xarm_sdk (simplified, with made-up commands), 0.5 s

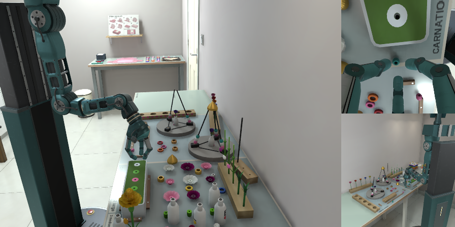R 418 48 51, 0 0 -100, -99 16 0, 29, tips 0 -23 153, 20 11 153, -20 11 153. Base. Camera 951 -783 620, -39 85 -36, 91 41 -3
arm.set_servo_cartesian([417.6, 48.1, 51.0, -179.9, 0.1, -99.1])
arm.set_gripper_position(167)
arm.move_thumb(0.0, -22.7, 152.7)
arm.move_index(19.8, 11.4, 152.9)
arm.move_middle(-19.8, 11.4, 152.7)
base.move(0.0, 0.0, 0.0)

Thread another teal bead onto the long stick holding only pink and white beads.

arm.set_servo_cartesian([417.3, 48.0, 17.9, -180.0, 0.1, -99.1])
arm.move_index(20.0, 11.4, 152.8)
arm.move_middle(-19.7, 11.8, 152.7)
